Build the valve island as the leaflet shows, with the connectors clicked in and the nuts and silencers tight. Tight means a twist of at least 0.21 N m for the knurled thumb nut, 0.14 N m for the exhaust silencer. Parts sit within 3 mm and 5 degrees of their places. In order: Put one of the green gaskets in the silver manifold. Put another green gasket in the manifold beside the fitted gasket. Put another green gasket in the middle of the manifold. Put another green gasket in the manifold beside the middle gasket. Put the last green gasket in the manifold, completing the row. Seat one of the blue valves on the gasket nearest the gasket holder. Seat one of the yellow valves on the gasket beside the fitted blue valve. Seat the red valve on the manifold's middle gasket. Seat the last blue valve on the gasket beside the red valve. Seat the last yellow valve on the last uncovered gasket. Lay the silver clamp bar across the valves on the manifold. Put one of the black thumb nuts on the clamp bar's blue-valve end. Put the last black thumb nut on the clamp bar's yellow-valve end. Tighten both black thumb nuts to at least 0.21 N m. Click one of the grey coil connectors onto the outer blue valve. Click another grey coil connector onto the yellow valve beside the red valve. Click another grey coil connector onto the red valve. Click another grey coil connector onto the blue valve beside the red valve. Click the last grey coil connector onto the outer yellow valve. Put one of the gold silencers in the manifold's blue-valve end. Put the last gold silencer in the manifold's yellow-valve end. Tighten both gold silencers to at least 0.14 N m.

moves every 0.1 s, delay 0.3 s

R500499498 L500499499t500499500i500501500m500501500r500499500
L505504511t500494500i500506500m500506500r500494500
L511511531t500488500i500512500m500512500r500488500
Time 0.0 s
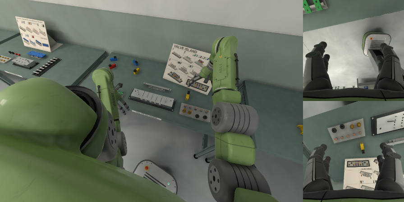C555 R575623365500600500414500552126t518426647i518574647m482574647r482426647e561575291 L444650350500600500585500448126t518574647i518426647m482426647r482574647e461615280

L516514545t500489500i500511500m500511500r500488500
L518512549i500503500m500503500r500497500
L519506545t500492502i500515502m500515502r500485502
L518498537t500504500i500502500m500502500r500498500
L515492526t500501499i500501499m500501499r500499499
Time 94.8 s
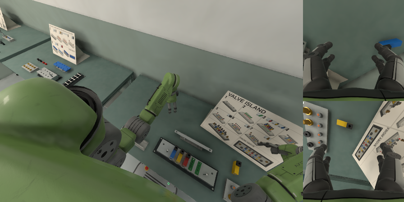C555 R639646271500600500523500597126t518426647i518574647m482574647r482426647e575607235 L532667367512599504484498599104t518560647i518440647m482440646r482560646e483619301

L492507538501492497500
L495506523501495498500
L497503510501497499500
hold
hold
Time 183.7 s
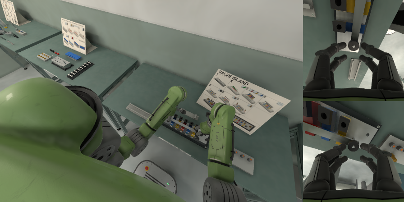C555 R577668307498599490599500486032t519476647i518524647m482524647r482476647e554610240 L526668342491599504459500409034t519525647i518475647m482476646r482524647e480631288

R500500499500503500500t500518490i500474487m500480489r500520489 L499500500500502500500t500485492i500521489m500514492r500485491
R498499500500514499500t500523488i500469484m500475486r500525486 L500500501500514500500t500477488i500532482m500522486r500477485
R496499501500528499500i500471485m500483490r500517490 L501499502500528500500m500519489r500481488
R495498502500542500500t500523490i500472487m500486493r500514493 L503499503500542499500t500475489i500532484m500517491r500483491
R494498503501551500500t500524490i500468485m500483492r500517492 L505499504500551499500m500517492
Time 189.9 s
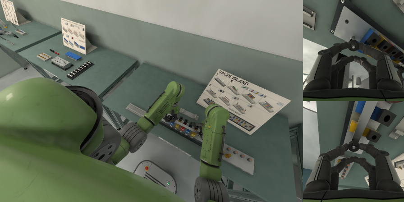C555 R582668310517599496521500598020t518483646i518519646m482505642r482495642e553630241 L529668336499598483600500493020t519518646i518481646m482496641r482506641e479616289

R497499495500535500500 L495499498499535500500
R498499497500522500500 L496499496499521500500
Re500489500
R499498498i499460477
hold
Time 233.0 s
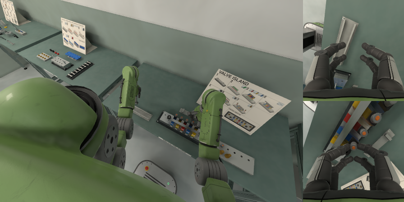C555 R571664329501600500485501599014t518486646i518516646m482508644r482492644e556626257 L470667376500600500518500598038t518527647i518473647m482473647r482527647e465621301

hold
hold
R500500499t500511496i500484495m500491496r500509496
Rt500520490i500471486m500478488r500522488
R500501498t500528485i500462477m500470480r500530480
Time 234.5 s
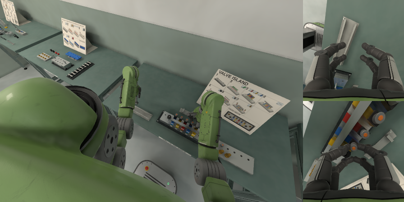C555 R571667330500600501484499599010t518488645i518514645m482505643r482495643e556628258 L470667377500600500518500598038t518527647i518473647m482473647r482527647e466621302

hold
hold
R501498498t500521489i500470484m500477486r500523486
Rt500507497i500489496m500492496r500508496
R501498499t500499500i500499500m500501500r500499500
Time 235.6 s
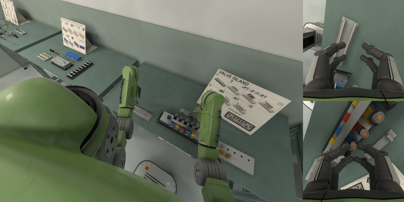C555 R571666329501600500485500599016t518485646i518517646m482508644r482493644e556628257 L470667376500600500518500598038t518527647i518473647m482473647r482527647e465621301

R500498498i500501500m500507502r500492502
R501494498i500499500m500504501
R503486497m500503501
R509483492500501500500
R519488485500502500500r500499500
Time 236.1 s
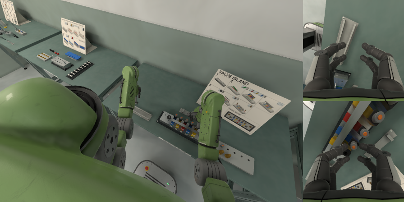C555 R571666328501600500485500599027t518479646i518522646m482519646r482481646e556628257 L470667376500600500518500598038t518527647i518473647m482473647r482527647e465621301

R530496478500503501500
R539502473500504501500
R546506468500505500500
R548510467500505500500
R548514466499505500500
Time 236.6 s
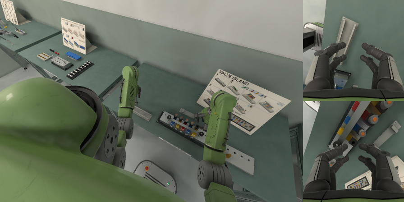C555 R581661322500600500488500599026t518479646i518521646m482521647r482480646e558625254 L470667376500600500518500598038t518527647i518473647m482473647r482527647e465621301

R549518466499505499500
R546521468500505499500
R542522471500505500500
R534521476500504500500
R523521483
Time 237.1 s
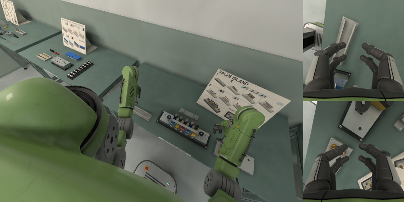C555 R605668305500600500497500600026t518479646i518521646m482521647r482479646e564629245 L470667376500600500518500598038t518527647i518473647m482473647r482527647e465621301

R512518490500501499500
hold
R500502498
R499499499
hold
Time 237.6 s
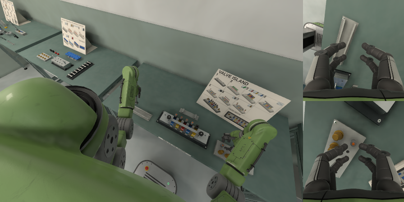C555 R618678297499600500502500600026t518479646i518521646m482521647r482479646e568633242 L469667376500600500518500598038t518527647i518473647m482473647r482527647e465621301

hold
R500505500500496499500
R499510501499492499500
R498512501
R499511500500497500500
R500507499
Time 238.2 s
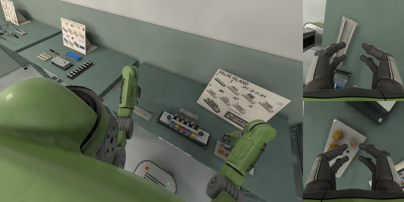C555 R618679297500600500500500600026t518479646i518521646m482521647r482479646e567633241 L470667376500600500518500598038t518527647i518473647m482473647r482527647e465621301

R500502499
hold
hold
hold
Rt500502500i500498500m500497500r500502500
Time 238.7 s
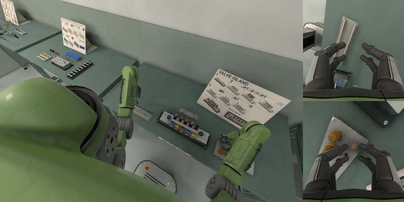C555 R618684297500600499494501600026t518479646i518521646m482521647r482479646e567634241 L470667376500600500518500598038t518527647i518473647m482473647r482527647e465621301

R500499499t500507500i500492500m500495500r500508500
Rt500509500i500490500m500495500r500509500
Rt500504500i500495500m500495500r500505500
Rt500499500i500501500m500495500r500504500
Rt500502499i500497498m500498499r500502499
Rt500506498i500491497m500495498r500506498
hold
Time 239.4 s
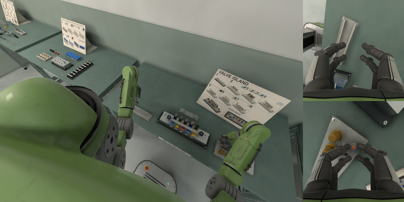C555 R618683297500600499494501600015t518485647i518516647m482515647r482487646e567634241 L470667376500600500518500598038t518527647i518473647m482473647r482527647e465621301

hold
Rm500498499
R499500499
hold
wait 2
R499494499
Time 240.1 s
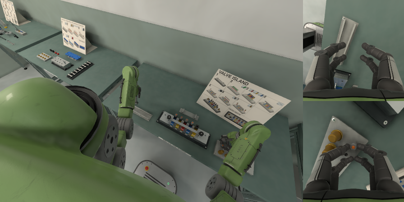C555 R618683297500600499494501600014t518485647i518515647m482509644r482493645e567634241 L470667376500600500518500598038t518527647i518473647m482473647r482527647e465621301

R499487500
R496479502
R491474505
R481473512
R471475519500500500500
R461478525
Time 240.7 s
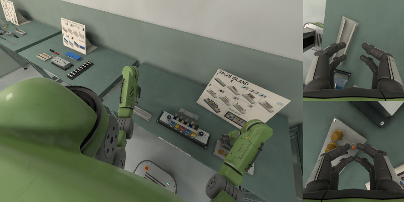C555 R617679298500600500494500600014t518485647i518515647m482509644r482493645e567633242 L470667376500600500518500598038t518527647i518473647m482473647r482527647e465621301

R456479529
R453480531
R453482531
R457486528
R462488525
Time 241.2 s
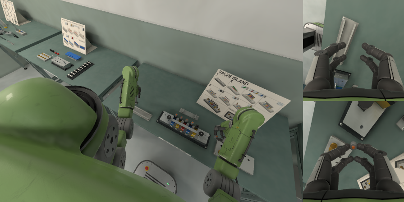C555 R602666308501600500494500600014t518485647i518515647m482509644r482493645e563629246 L470667376500600500518500598038t518527647i518473647m482473647r482527647e465621301

R472489518
R482491510
R492494504
hold
hold
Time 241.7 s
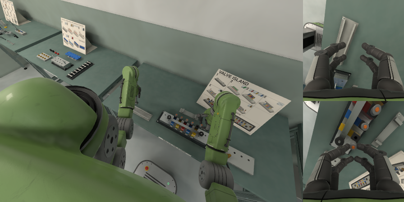C555 R581659322501600499494501600014t518485647i518515647m482509644r482493645e559624254 L470667376500600500518500598038t518527647i518473647m482473647r482527647e465621301

Re498483493
hold
hold
R501506497
R502512496
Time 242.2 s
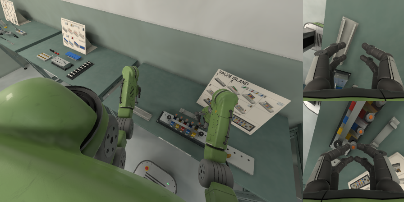C555 R579658324500600500494501600014t518485647i518515647m482509644r482493645e558623255 L470667376500600500518500598038t518527647i518473647m482473647r482527647e465621301

R502513497
R501511499
R500511499
R500509499
hold
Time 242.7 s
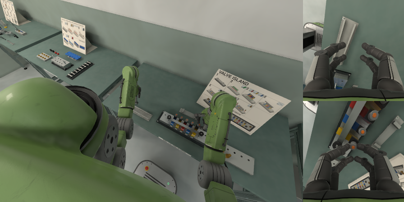C555 R579662323500600499494501600014t518485647i518515647m482509644r482493645e558626254 L470667376500600500518500598038t518527647i518473647m482473647r482527647e465621301

R500501498
hold
hold
hold
hold
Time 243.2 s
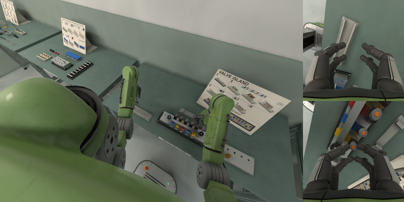C555 R579666323500600500494500600013t518485647i518515647m482509644r482493645e558628254 L470667376500600500518500598038t518527647i518473647m482473647r482527647e465621301

hold
R501500498
hold
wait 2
R501501498t500512495i500483493m500491496r500510495
Rt500522490i500471485m500478488r500522487
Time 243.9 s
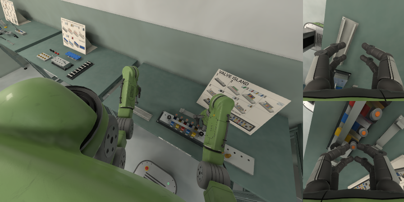C555 R579666323500600500494500600013t518485647i518515647m482509644r482493645e558628254 L470667376500600500518500598038t518527647i518473647m482473647r482527647e465621301

R501502498t500528484i500461476m500470480r500530479
R501503499i500460475
R501505499t500528484m500471481r500529480
R501507499t500527485
R501510499
R501511499
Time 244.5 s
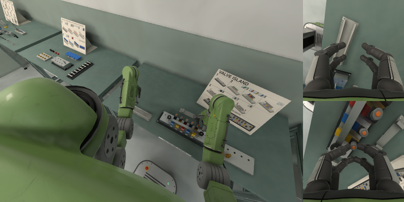C555 R580666323500600500494500600011t518488646i518514646m482506643r482496643e558629254 L470667376500600500518500598038t518527647i518473647m482473647r482527647e465621301

R501511499
R501510498
R501504498
R501499498
R501499499
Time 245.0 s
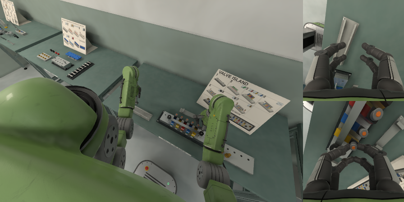C555 R580667325500600500493500600010t518487645i518514645m482506643r482496643e559629255 L470667377500600500518500598038t518527647i518473647m482473647r482527647e466621302

R501499498
R501499498
hold
Rt500521489i500468483m500477487r500523486
R501499499t500508497i500488496m500492496r500508496
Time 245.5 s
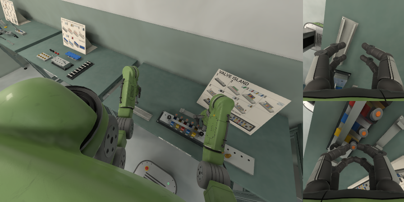C555 R579666323500600499494501600011t518487646i518514646m482506643r482496643e558629254 L470667376500600500518500598038t518527647i518473647m482473647r482527647e465621301

R501498499t500499500i500501500m500501500r500499500
Rt500499500i500501500
Rt500499500i500501500m500501500r500499500
Rt500499500i500501500m500501500r500499500
Rt500495500i500505500m500507501r500493501
Rt500491500i500509500m500511502r500487502
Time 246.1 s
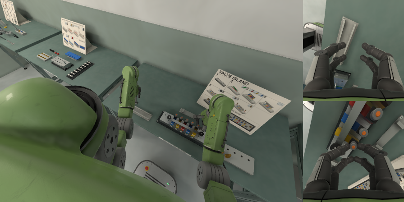C555 R580666323500600499494501600016t519485646i518517647m482508643r482494643e558629254 L470667376500600500518500598038t518527647i518473647m482473647r482527647e465621301

R500498498t500493500i500506500m500512502r500486502
R500492498t500497500m500509502r500490502
R500485499r500494501
R500475499m500503501
R500470499
R500478498
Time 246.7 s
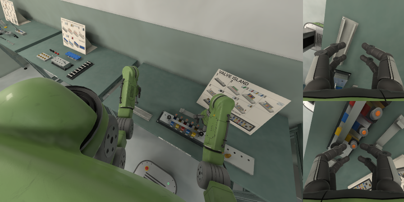C555 R580665323500600500494500600031t518477646i518524647m482520646r482480646e558628254 L470667376500600500518500598038t518527647i518473647m482473647r482527647e465621301

hold
R500499499
hold
hold
hold
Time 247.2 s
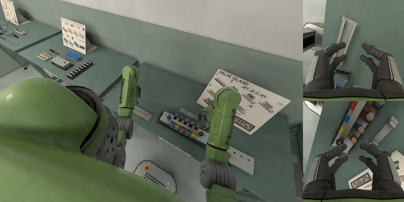C555 R580655323500600500494500600031t518477646i518524647m482523647r482477646e558620254 L470667376500600500518500598038t518527647i518473647m482473647r482527647e465621301

R502502495500494500500i500499500m500499500
R505506491500486500500t500507498i500488497m500489497r500511497
R510508485500473500500t500502500i500498500m500498500r500501500
R514508480500462500500t500505499i500492498m500492498r500507498
R518508476500452500500t500514495i500481492m500481492r500519493
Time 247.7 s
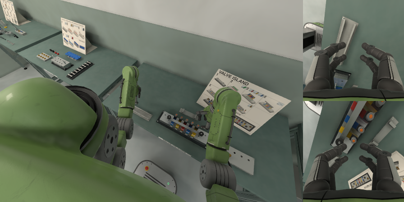C555 R580655323500600499491501600031t518477646i518524647m482523647r482477646e558620254 L470667376500600500518500598038t518527647i518473647m482473647r482527647e465621301

R519509474500448500500t500501500i500497500m500498500r500502500
R520509473500445500500t500495502i500508503m500508503r500493503
R520509473500445500500m500513505
R519510473500445500500
R519512473500445500500r500497501
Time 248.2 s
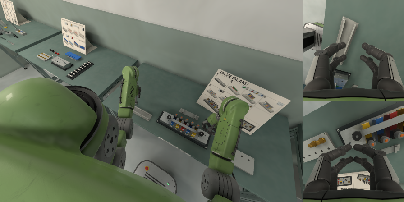C555 R587660313500600500429500570002t518489643i518507642m482507642r482492642e558621245 L470667376500600500518500598038t518527647i518473647m482473647r482527647e465621301

R519513473500445500500
R519514473500446499500
R518514475500449499500
R516514478500455499500
R512513483500467499500
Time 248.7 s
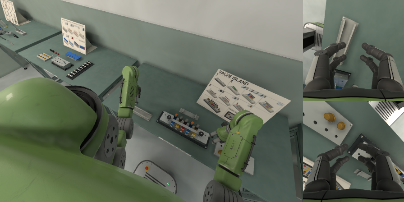C555 R597665300500600501402500479024t518480646i518520647m482520647r482480647e558620236 L470667376500600500518500598038t518527647i518473647m482473647r482527647e465621301

R507513489499479500500
R503508495500490500500
hold
R500499498500500499500
hold
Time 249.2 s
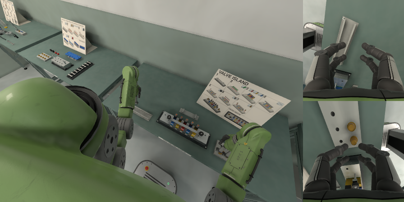C555 R605673290500600500439500421024t518480646i518520647m482520647r482480647e556620231 L470667377500600500518500598038t518527647i518473647m482473647r482527647e465621301

R499499499
R499501499
R499507499
R498513499
R498514499
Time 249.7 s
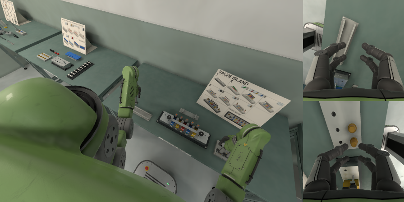C555 R605673290500600500441500419024t518480646i518520647m482520647r482480647e556620230 L470667377500600500518500598038t518527647i518473647m482473647r482527647e465621301

R499511499
R499506499
hold
R500500499
hold
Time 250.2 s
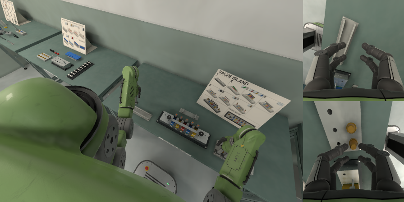C555 R604679290500600500441500419024t518480646i518520647m482520647r482480647e556622230 L470667377500600500518500598038t518527647i518473647m482473647r482527647e465621301

Rt500502500i500497500m500497500r500503500
R500499499t500504500i500495500m500495500r500505500
Rt500504500i500495500m500495500r500505500
Rt500504500i500495500m500495500r500505500
Rt500504500i500495500m500495500r500505500
Rt500501500i500498500m500499500r500501500
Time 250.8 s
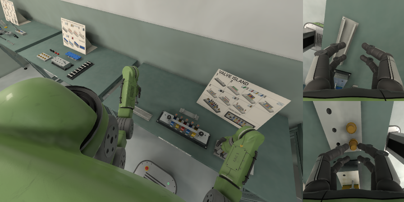C555 R604680290500600500441500419018t518483646i518517647m482517647r482483647e556622230 L470667377500600500518500598038t518527647i518473647m482473647r482527647e465621301

Rt500505498i500491497m500493497r500507497
Rt500510495i500484492m500486493r500514493
Rt500513494i500480490m500483491r500517491
Rm500488494r500512494
Rt500514495i500481492m500488495r500512495
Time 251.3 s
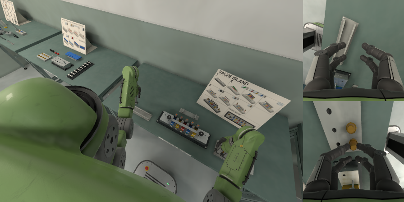C555 R604680290500600500441500419013t518485646i518514647m482509645r482490645e556622230 L470667377500600500518500598038t518527647i518473647m482473647r482527647e465621301

R499499500
hold
hold
hold
R500493499
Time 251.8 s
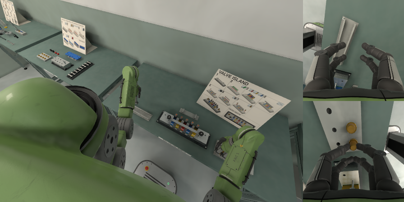C555 R604680290500600500441500419011t518486646i518513646m482505644r482494644e556622230 L470667377500600500518500598038t518527647i518473647m482473647r482527647e465621301

R499484499
R496472502
R491465506
R480465514
R469468522
R460471530
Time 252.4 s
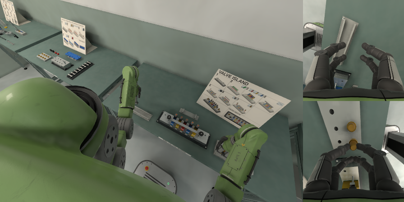C555 R603673290501600500441500419011t518486646i518514647m482505644r482494644e555620230 L470667376500600500518500598038t518527647i518473647m482473647r482527647e465621301

R455472535
R452478536500500501500
R452486536
R452492536
R452496535
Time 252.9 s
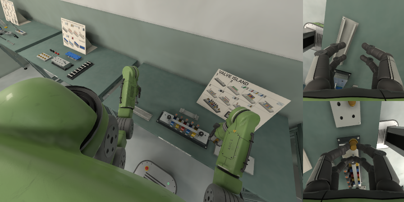C555 R587657303501600500441501419011t518486646i518514647m482505644r482494644e555614236 L470667377500600500518500598038t518527647i518473647m482473647r482527647e465621301

R451497536
R452496536501501501500
R453496536
R453496535
R452497536
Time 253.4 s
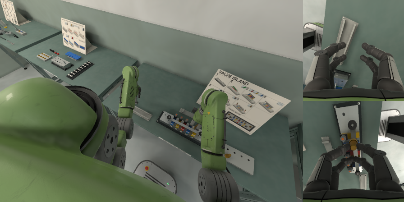C555 R562653322501600499441500420011t518486646i518514647m482505644r482494644e552612249 L470667376500600500518500598038t518527647i518473647m482473647r482527647e465621301

R453498536
R454501535
R457506532
R465518525
R476530517
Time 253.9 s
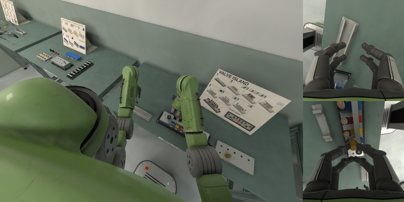C555 R537652341501600499440500420011t518486646i518514647m482505644r482494644e544609267 L470667376500600500518500598038t518527647i518473647m482473647r482527647e465621301

R488538509
R497538503
R501526499
hold
hold
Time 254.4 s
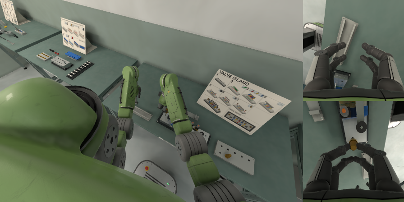C555 R522663353501600499440499420011t518486646i518514647m482505644r482494644e536609278 L470667376500600500518500598038t518527647i518473647m482473647r482527647e466621300

hold
hold
hold
R502500499
hold
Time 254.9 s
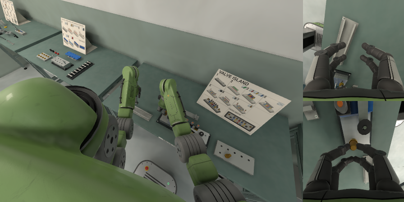C555 R521670353500600500440500420011t518486646i518514647m482505644r482494644e536612277 L470667376500600500518500598038t518527647i518473647m482473647r482527647e465621301

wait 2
R501500498
R502502497
R501504496500495500500
R500504496500488500500
R499503496500480500500
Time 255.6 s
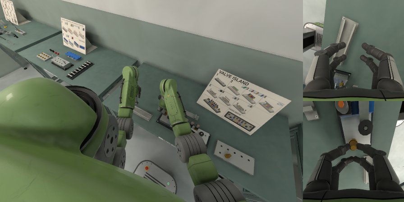C555 R522670354500600500440500420011t518486646i518514647m482505644r482494644e537612277 L470667376500600500518500598038t518527647i518473647m482473647r482527647e465621301

R499502495500475500500
R499501495500475500500
R499501495500480500500
R500500497500488500500
R500499498
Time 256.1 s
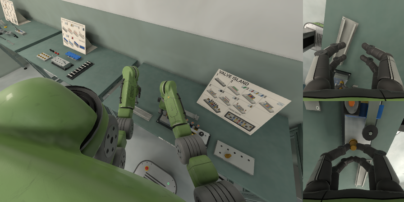C555 R522672352500600500462500407011t518486646i518514647m482505644r482494644e537612276 L470667376500600500518500598038t518527647i518473647m482473647r482527647e465621301

hold
hold
R501499498
R501500498500502500500
R501500500500513500500
R502500502500526500500
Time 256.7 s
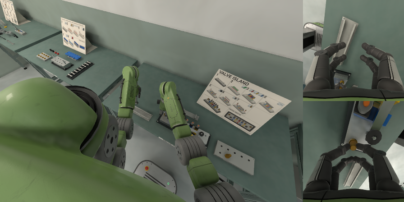C555 R521673351500600500481500402011t518486647i518513647m482505644r482494644e537613275 L470667376500600500518500598038t518527647i518473647m482473647r482527647e465621300

R504500504500540500500
R505500504500548499500
R506500504500552499500
R508500503500553500500
R509500501500553500500
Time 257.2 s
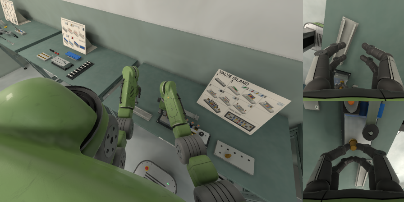C555 R522673353500600500450500414011t518486647i518513647m482505644r482494644e537613277 L470667376500600500518500598038t518527647i518473647m482473647r482527647e465621301

R509500500501554500500
R509500498501553500500
R509500497500552500500
R508500496500547500500
R506500496500538500500
